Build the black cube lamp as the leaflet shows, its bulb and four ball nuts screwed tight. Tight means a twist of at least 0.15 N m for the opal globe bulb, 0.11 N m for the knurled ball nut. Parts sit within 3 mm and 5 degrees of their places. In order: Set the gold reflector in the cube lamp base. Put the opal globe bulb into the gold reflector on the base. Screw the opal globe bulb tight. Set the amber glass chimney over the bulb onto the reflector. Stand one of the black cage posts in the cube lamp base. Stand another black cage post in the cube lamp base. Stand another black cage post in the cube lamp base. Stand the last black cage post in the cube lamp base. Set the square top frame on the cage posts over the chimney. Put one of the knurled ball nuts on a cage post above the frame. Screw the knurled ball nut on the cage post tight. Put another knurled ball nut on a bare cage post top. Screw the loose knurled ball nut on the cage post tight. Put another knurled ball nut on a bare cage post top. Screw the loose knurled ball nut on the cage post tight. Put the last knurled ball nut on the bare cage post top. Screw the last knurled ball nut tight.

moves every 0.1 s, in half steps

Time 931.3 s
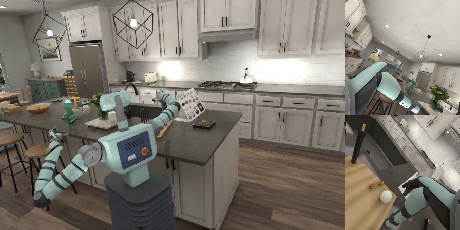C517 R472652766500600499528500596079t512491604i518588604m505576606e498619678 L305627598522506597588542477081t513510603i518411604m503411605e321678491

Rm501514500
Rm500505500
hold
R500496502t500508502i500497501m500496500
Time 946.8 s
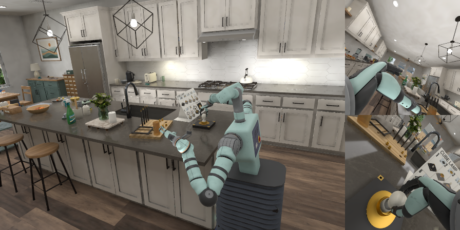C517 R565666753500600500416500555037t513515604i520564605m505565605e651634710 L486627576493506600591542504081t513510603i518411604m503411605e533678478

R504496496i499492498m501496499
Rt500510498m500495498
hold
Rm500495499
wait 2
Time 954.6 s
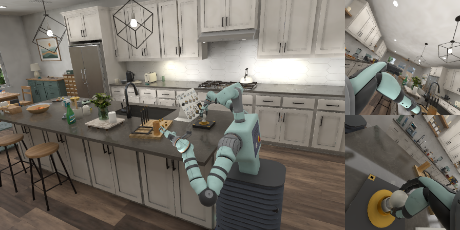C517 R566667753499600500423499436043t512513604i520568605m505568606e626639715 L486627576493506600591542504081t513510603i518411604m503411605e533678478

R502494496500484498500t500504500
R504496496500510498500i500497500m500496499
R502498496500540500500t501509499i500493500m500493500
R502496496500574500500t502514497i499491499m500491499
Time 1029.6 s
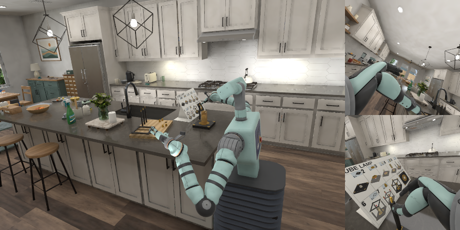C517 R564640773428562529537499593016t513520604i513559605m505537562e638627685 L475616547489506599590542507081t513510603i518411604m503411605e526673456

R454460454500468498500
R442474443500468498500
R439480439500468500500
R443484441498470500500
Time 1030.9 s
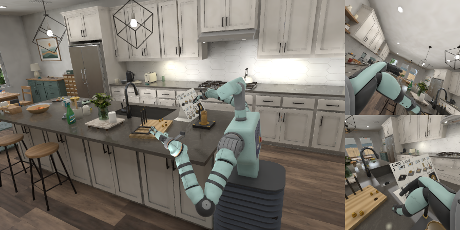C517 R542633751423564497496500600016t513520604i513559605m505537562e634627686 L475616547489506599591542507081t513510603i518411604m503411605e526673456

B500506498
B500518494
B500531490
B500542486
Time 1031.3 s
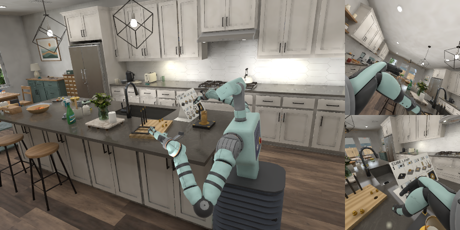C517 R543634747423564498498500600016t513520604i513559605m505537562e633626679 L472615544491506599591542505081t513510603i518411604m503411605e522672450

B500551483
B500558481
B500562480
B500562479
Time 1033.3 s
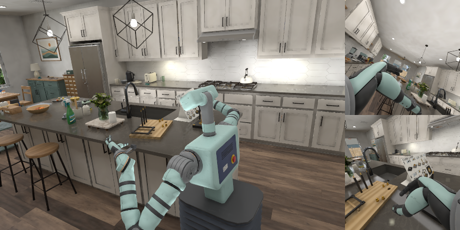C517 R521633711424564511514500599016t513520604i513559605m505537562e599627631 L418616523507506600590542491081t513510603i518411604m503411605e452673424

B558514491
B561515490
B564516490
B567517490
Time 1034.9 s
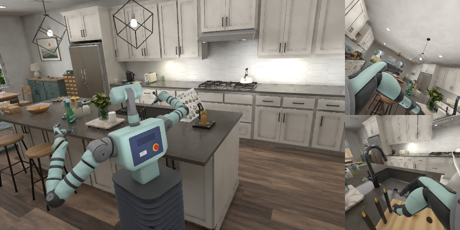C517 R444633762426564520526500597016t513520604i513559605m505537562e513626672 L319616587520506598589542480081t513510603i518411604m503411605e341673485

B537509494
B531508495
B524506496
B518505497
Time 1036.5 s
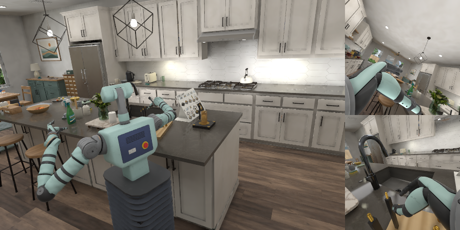C517 R431649782424562520526500597016t513520604i513559605m505537562e488639684 L305616598521506597588542478081t513510603i518411604m503411605e325673495

R488508503
hold
hold
hold
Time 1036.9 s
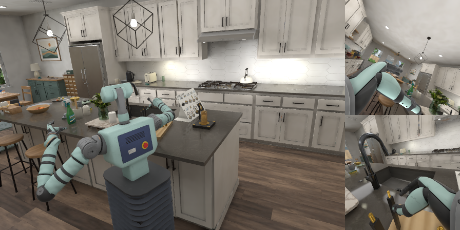C517 R430651783424562521527500596016t513520604i513559605m505537562e487640685 L305616598522506597588542478081t513510603i518411604m503411605e325673495

hold
hold
hold
R490508500
R478518501
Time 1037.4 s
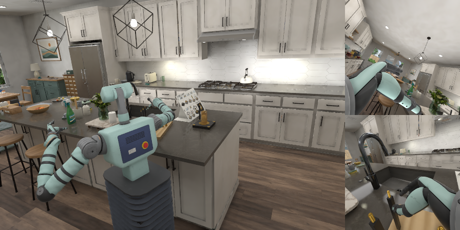C517 R429652783424562521527500596016t513520604i513559605m505537562e486640685 L305616598521506597588542478081t513510603i518411604m503411605e325673495

R474520501
R478514503
R488506499
R496500498
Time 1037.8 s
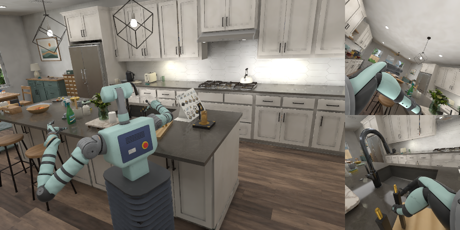C517 R424656784424562521527500596016t513520604i513559605m505537562e482643686 L305616598522506597588542478081t513510603i518411604m503411605e325673495

hold
Rt500502500i500498500
Rt500504500i500496500
Ri500496500
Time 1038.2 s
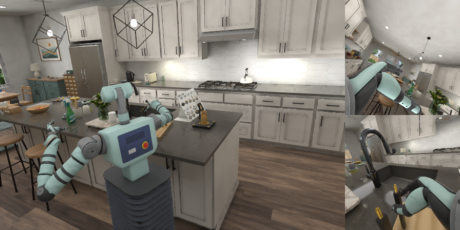C517 R424656784424562521527500596013t513521604i513557605m505537562e482643686 L305616598522506597588542478081t513510603i518411604m503411605e325673495

Rt500504500i500495500
Rt500503500i500495500
Rt500503500i500495500
Rt499503500i500495500
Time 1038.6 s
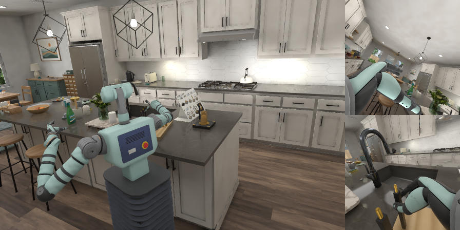C517 R424656784424562521527500596007t513525604i513552605m505537562e482643686 L305616598522506597588542478081t513510603i518411604m503411605e325673495

Rt499503500i500495500
Rt500503500i501495500
Rt500501500i500498499
Rt501505499i501495498m500500499
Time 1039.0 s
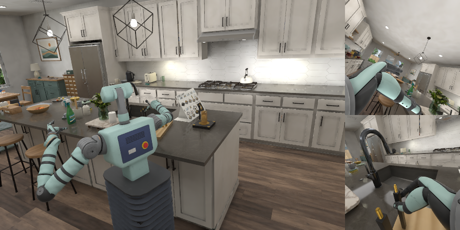C517 R424656784424562521527500596004t513526605i513548606m505537562e482643686 L305616598522506597588542478081t513510603i518411604m503411605e325673495

Rt501509497i502491496m500500497
hold
Rt500510497i501491497m500500497
Rm500500497
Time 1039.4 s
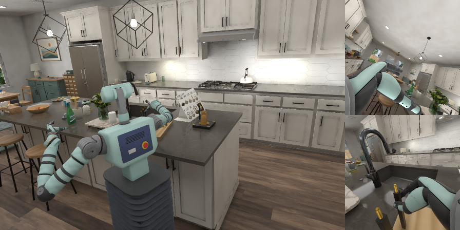C517 R424656784424562521527500596002t513528604i514548605m505537559e482643686 L305616598522506597588542478081t513510603i518411604m503411605e325673495

Rt501509497
Rm500500497
R502494496
R502482496
R502468498t501509498m500500498
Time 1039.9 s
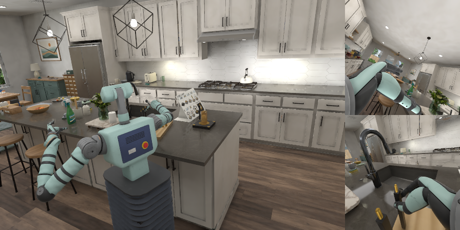C517 R424655784424562521527500596002t513528604i513548605m505537555e482642686 L305616598522506597588542478081t513510603i518411604m503411605e325673495

R500456496
R502452492
R519458475500508502500m500501498
R536466452500518502500
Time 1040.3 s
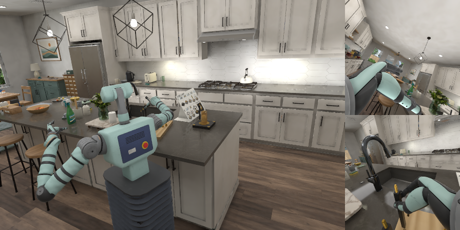C517 R426646783425562523529500596002t513528604i513548605m506537554e486638686 L305616598522506597588542478081t513510603i518411604m503411605e325673495

R551474430500526500500
R560478417500530500500
R560480411498530500500e587442444
R556482410498530500500e570470447
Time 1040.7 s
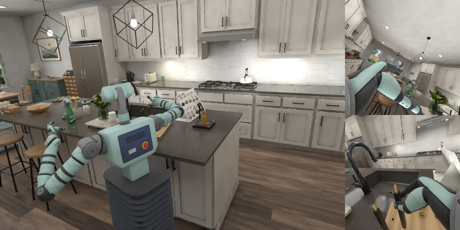C517 R439642767431561539549500587003t513528604i513548605m506538552e506628675 L305616598522506597588542478081t513510603i518411604m503411605e325673495

R554482414498530500500
R556480418498530500500
R553484428498528500500
R547486440500524500500
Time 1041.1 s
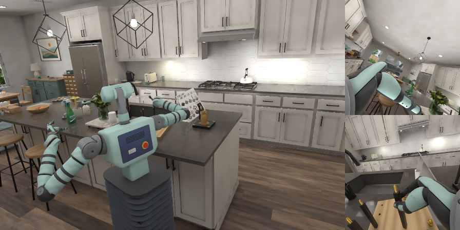C517 R451638750441561553567500574003t513528604i513548605m506538552e517632665 L305616598522506597588542478081t513510603i518411604m503411605e325673495

R534488453500518498500
R524490467500512498500
R513496483498506500500
hold
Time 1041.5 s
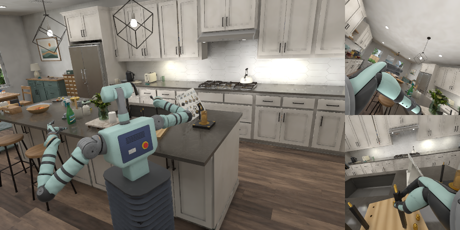C517 R456637743447561558574500567003t513528604i513548605m506538552e520635661 L305616598522506597588542478081t513510603i518411604m503411605e325672495

R502496498
hold
hold
B497499501
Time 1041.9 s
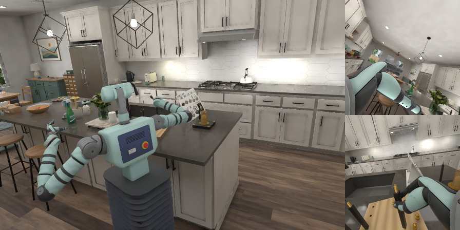C517 R456637743447562558574500567003t513528604i513548605m506538552e520635661 L305616598522506597588542478081t513510603i518411604m503411605e325672495

B491498502
R504496494t502509497 B484496503
B476494504
B469492506
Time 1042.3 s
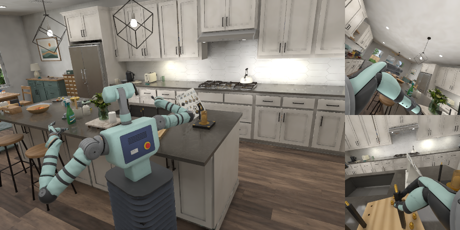C517 R460637740447562558573500568003t513528604i513548605m506538552e525635658 L310616593521506598588542479081t513510603i518411604m503411605e332672491

B463491507
B458490508
B453488510
B448487511
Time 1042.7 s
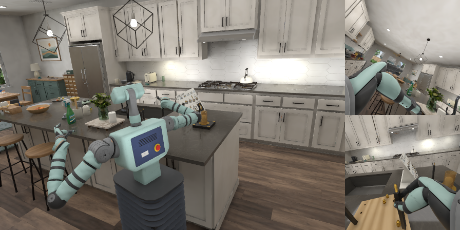C517 R472637731445562556572500570003t513528604i513548605m506538552e538635651 L326616581518506598589542481081t513510603i518411604m503411605e350672479

B443486511
B439484512
B436483512
B434483513
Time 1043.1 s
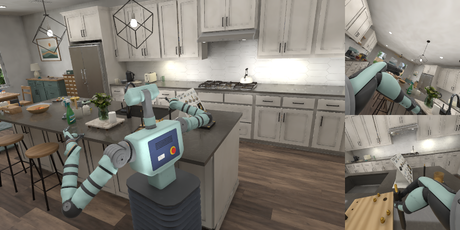C517 R490637719443562554569500572003t513528604i513548605m506538552e559635642 L349616563515506599589542484081t513510603i518411604m503411605e376672463

B432483513
B431482514
B430482514
B431482513
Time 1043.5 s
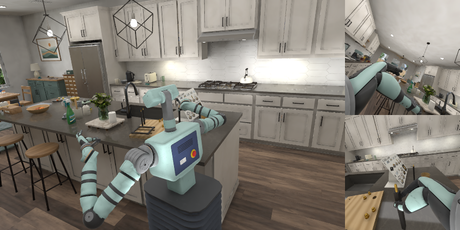C517 R510637706441562552566500575003t513528604i513548605m506538552e582635632 L376616545510506599590542488081t513510603i518411604m503411605e408672445

B432483513
B434483513
B436484513
B439485512
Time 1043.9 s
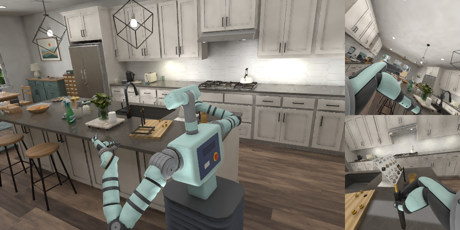C517 R531637694439561550563500578003t513528604i513548605m506538552e606635623 L403616527507506600590542492081t513510603i518411604m503411605e438673430

B443485511
B448486510
B452488509
B458490508
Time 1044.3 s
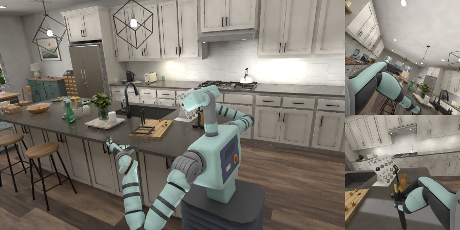C517 R548637686437561548561500580003t513528604i513548605m506538552e625635617 L426616515503506600591542495081t513510603i518411604m503411605e464673418

B464491508
B470492506
B476494504
B483496503
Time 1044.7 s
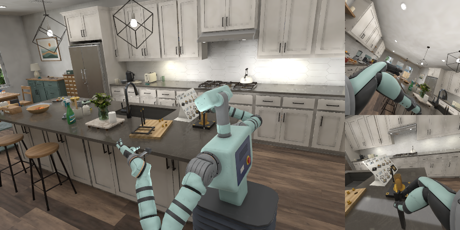C517 R558637681436561546559500581003t513528604i513548605m506538552e636635613 L439616507502506600591542496081t513510603i518411604m503411605e478673412

B490498502
B496498501
B500491502
B501479504
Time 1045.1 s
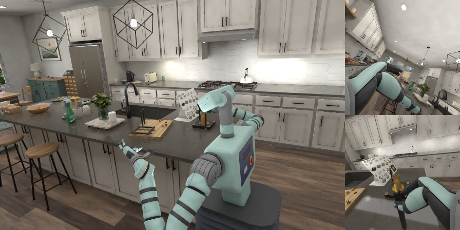C517 R559636680436561546559500581003t513528604i513548605m506538552e639635614 L441616506501505600591542497081t513510603i518411604m503411605e482673411

B501466506
B501455508
B501447510
B500441511
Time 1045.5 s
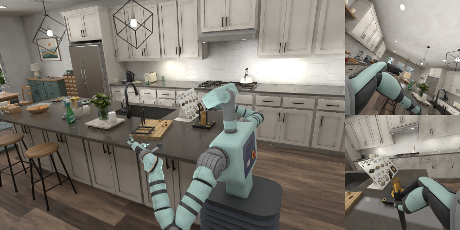C517 R565637697435562544557500582003t513528604i513548605m506538552e646635631 L451616520499506600591542499081t513510603i518411604m503411605e494673426

B500438512
B501439512
B501442511
B501448509
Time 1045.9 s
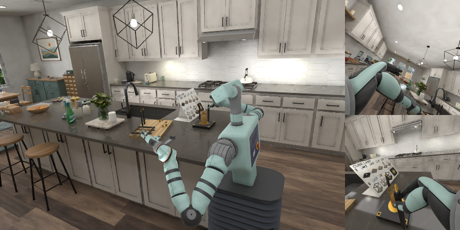C517 R572637719433562542554500584003t513528604i513548605m506538552e655635656 L465616539495506600591542502081t513510603i518411604m503411605e511673445

B501457508
B500468506
B500480503
hold
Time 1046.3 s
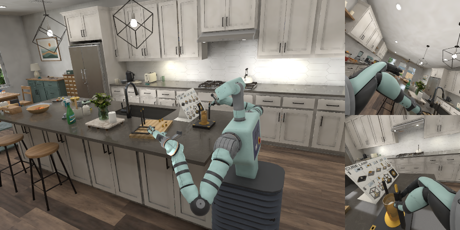C517 R576638732433562541552501585003t513528604i513548605m506538552e660635671 L472616550493506600591542504081t513510603i518411604m503411605e520672456

hold
hold
hold
hold
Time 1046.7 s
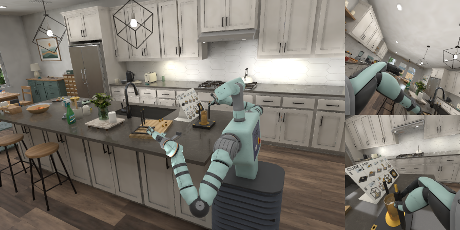C517 R576637731433562541552500585003t513528604i513548605m506538552e660635671 L471616548493506600591542504081t513510603i518411604m503411605e520672457

hold
hold
hold
hold
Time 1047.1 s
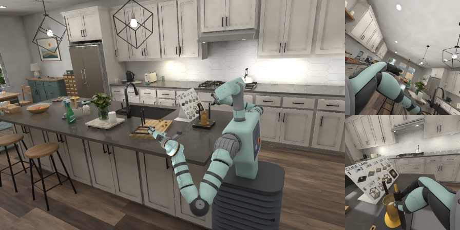C517 R576637732433562541552500585003t513528604i513548605m506538552e660635671 L472616549493506600591542504081t513510603i518411604m503411605e519673457

hold
R490500504
R478502509
R461506514500498500500
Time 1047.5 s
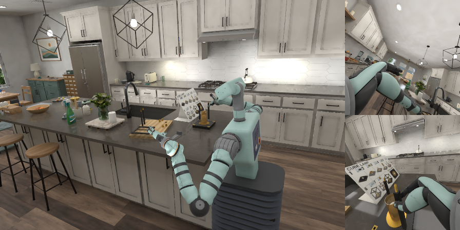C517 R573638733433562541552500585003t513528604i513548605m506538552e658633672 L472616549493506600591542504081t513510603i518411604m503411605e519672457

R445510520
R431512523500496500500
R423512529e439434527
R429510531e435482529
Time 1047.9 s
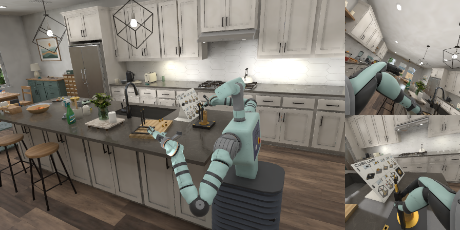C517 R558642738432562539550500586003t513528604i513548605m506538552e646621678 L471616549493506600591542504081t513510603i518411604m503411605e519672457

R435510531500498502500e431552531 Le500500500
R435514525500496502500
R439516521500494500500
R455518512
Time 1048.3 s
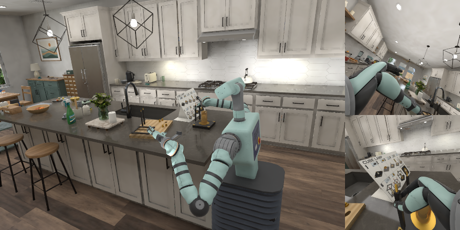C517 R545645745431562538549501587003t513528604i513548605m506538552e632632683 L471616549493506600591542504081t513510603i518411604m503411605e519672457

R478522503502498502500
R494516498
hold
hold
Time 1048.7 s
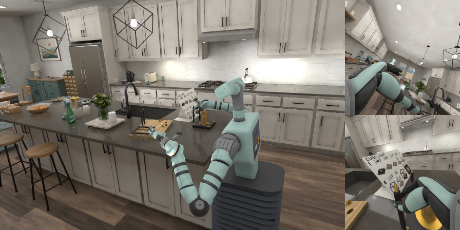C517 R541649746431561538548500588003t513528604i513548605m506538552e629635683 L471616549493506600591542504081t513510603i518411604m503411605e520672457

hold
hold
hold
R504498502
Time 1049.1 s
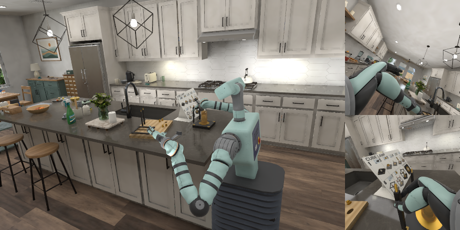C517 R541649746431561538548500588003t513528604i513548605m506538552e629635683 L471616549493506600591542504081t513510603i518411604m503411605e520672457

R506500504
R504500502
hold
R502496498
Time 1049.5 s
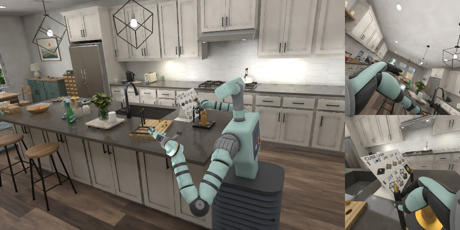C517 R542650747431561538548500588003t513528604i513548605m506538552e629636683 L471616549493506600591542504081t513510603i518411604m503411605e520672457

hold
hold
hold
R502500498
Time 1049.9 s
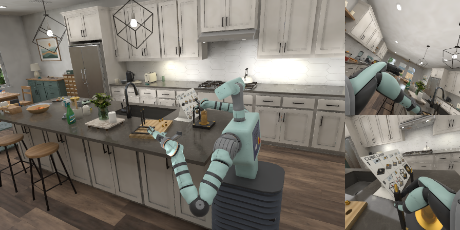C517 R542650747431561538548500588003t513528604i513548605m506538552e630636683 L471616549493506600591542504081t513510603i518411604m503411605e520672457

R502504498
R502506496
R502504496
R502500498
